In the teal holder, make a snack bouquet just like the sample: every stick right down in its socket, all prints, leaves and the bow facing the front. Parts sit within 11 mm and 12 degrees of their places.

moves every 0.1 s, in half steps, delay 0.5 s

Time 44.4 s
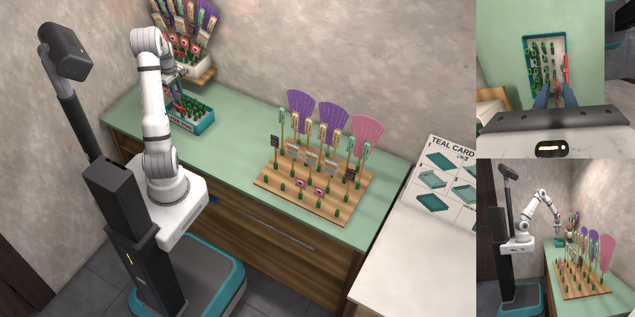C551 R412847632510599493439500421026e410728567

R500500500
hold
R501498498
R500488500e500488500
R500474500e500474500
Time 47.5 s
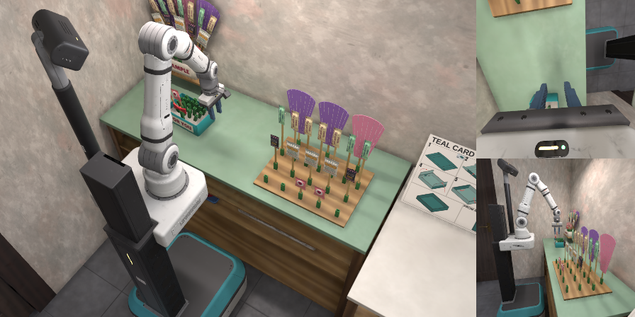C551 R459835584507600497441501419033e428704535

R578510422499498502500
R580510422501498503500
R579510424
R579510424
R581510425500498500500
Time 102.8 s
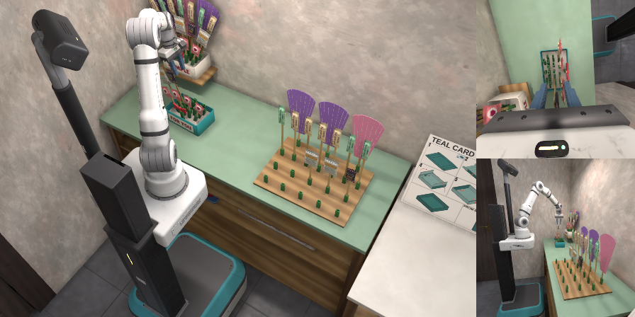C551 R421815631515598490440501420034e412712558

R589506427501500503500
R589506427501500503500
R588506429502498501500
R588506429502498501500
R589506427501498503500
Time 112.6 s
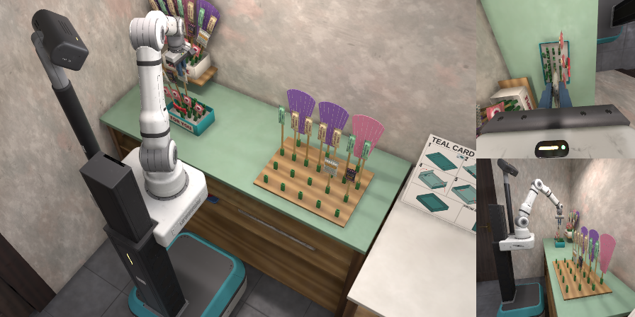C551 R422818632501600501439501421012e416709553

R500512500
R500512500
R500510500
R500510500
R500512500
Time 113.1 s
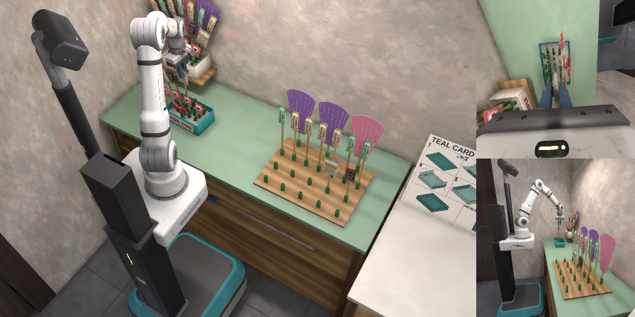C551 R422820633501600501439501421012e416710554

R500512500
R501512498
R501510498
R500510500
R500512500
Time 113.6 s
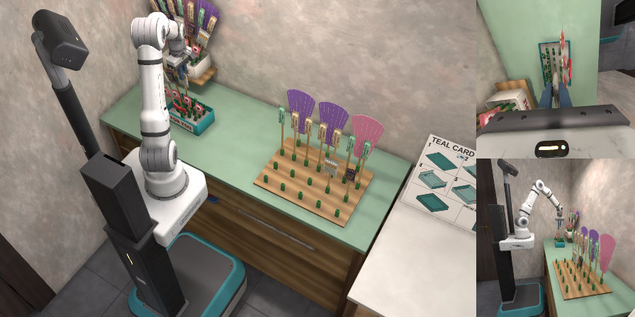C551 R422823633501600501439501421012e416711556

R500512500
R500512500
R500510500
R500510500
R500508500
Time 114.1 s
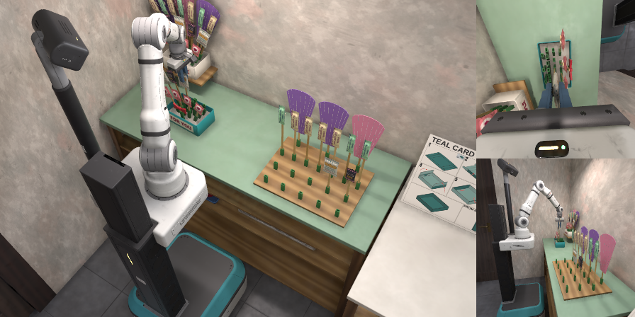C551 R422826633501600501439501421012e417712557

R500506500
R500500500
hold
hold
hold
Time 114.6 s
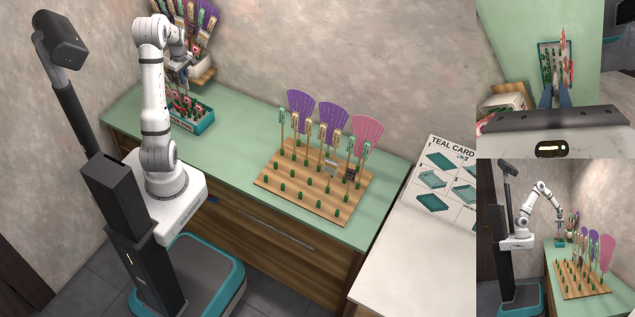C551 R422829633501600501439501421012e417713559

hold
hold
R500500500500500500515
hold
hold
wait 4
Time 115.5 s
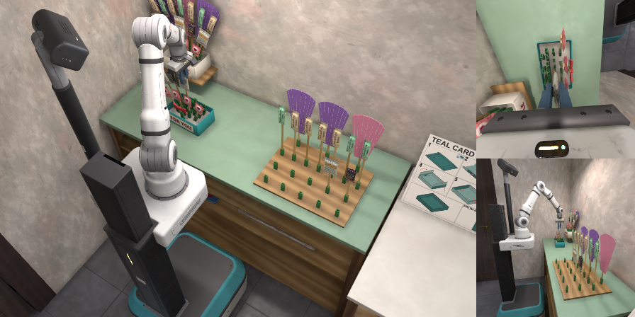C551 R422829633501600501439501421012e417713559

hold
R500484500
R500466500
R498450499
R499442497
R507446492
R519456483500500500508
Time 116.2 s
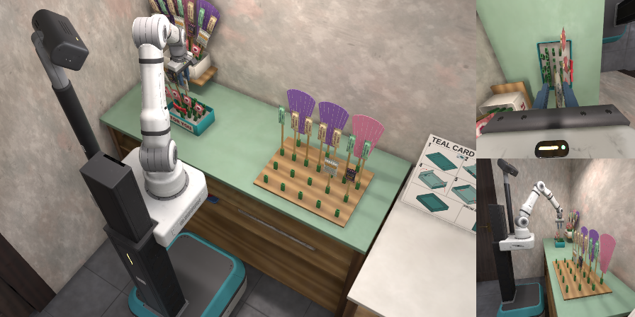C551 R422829633501600501439501421027e417713559

R541470466
R560482449
R577492436
R583498428
R587502426498498499500
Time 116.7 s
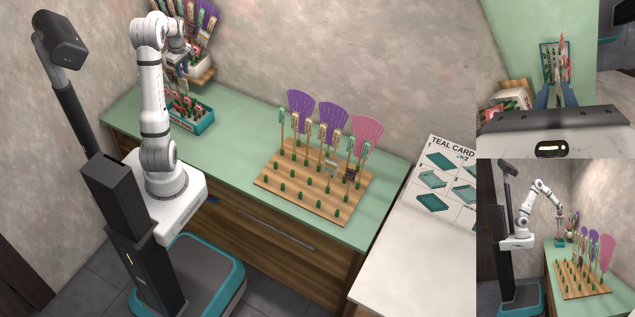C551 R423818632501600501439501421027e416709553

R587504426
R587504426
R587506426
R587506426500498500500
R586506428
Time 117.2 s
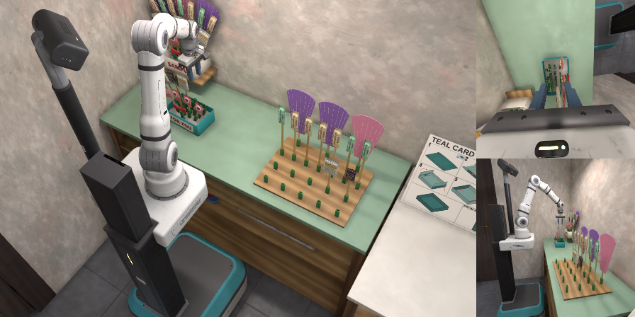C551 R439813619500600501439501421035e421705541

R587506426
R587506426
R587506426
R588506429498498499500
R588506429
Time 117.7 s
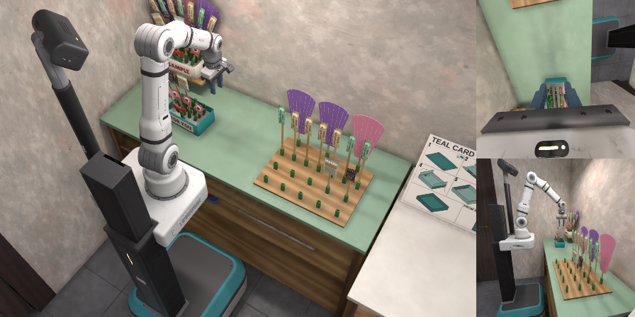C551 R462814600500600501440501420035e426702531

R589506427499498497500
R589506427
R589506427
R591506428498498499500
R591506428
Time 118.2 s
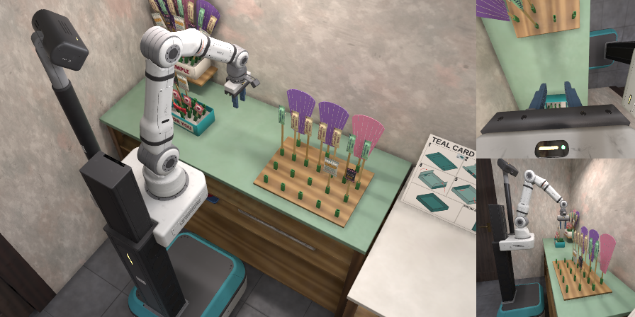C551 R484816580500600501441501419035e432702526

R591508431
R592510433
R594510434498498499500
R593510432
R593510432
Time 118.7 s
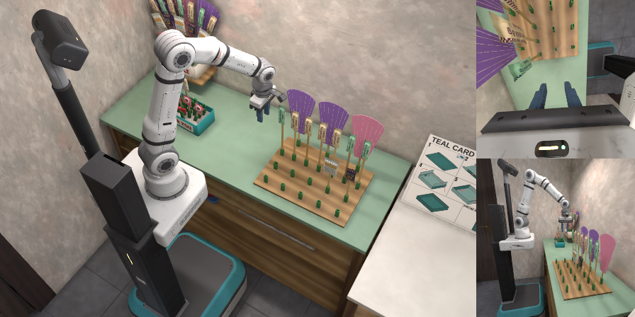C551 R507818562500600501442501419035e442704523

R593510432
R592510433500498500500
R592510433
R592510433
R592510433
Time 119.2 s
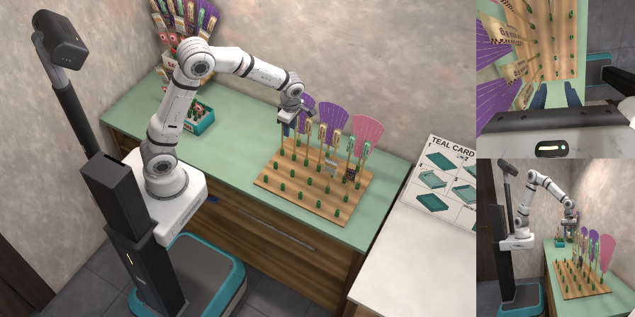C551 R531820544500600501443501418035e457709520

R592512433498498499500
R591514435
R588516440
R579516449
R561516464
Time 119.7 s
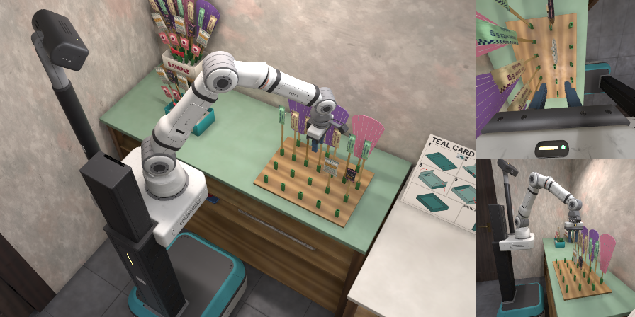C551 R555822526500600501443501417035e474719514

R540512475
R520506489
hold
hold
hold
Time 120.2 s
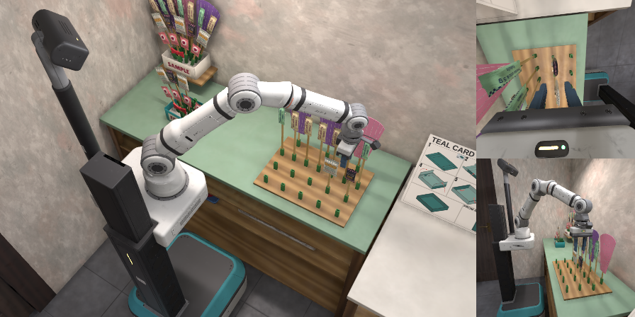C551 R578826510500600501444500417035e491735508

R500508500
R499518502
R499532502
R502540501
R500546500
